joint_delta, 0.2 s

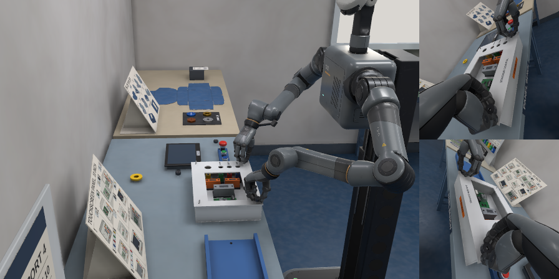R joints 0 62 -42 130 33 -45 13, 411 -158 93, 0 -1 -100, 70 71 -1, 16, tips 16 30 123, 25 64 124, 6 61 123, -13 40 59. L joints 1 62 -43 130 34 -46 13, 411 153 92, -1 1 -100, -69 72 2, 16, tips 16 -29 123, 25 -62 124, 6 -61 124, -13 -41 59. Torso joints 762. Base. Camera 685 1497 928, -7 -91 -41, -100 7 1

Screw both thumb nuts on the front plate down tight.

R411362530502248380723485t503512497i500496499m500498499r500501498 L647579428467815546184485t502488497i499505499m500505498r500499497 B500500500
